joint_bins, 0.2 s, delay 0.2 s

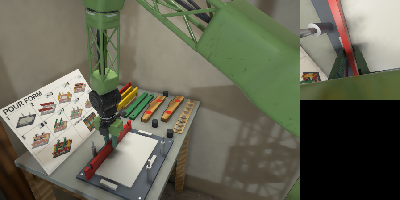R joints -7 58 113 0 9 72, 778 94 39, 0 0 -100, -90 -44 0, 26. Torso joints 862. Base. Camera 164 393 663, 66 -55 -51, -65 -76 0

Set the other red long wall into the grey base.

129 120 128 128 136 127 65 128 128 128 128
